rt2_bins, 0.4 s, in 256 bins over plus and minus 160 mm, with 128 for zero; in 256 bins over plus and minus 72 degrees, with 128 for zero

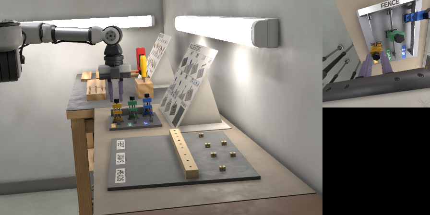R 561 320 100, 0 0 -100, 100 0 0, 22. Base. Camera 511 -1314 404, 12 97 -21, 99 -14 -5

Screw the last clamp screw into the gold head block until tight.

0 128 128 128 128 128 128 208 128 128 128
